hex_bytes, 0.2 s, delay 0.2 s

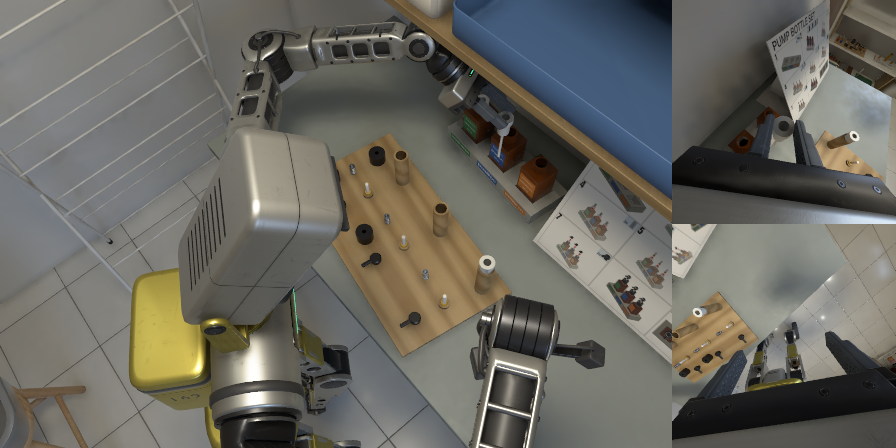R 113 840 202, 0 100 0, 12 0 -99, 110. L 189 932 705, 69 62 -38, -49 0 -87, 27. Base. Camera 2049, -11 88 47, 99 13 0

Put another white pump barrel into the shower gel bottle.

8008008008008008000008B37AD8EA800800800E15800800800
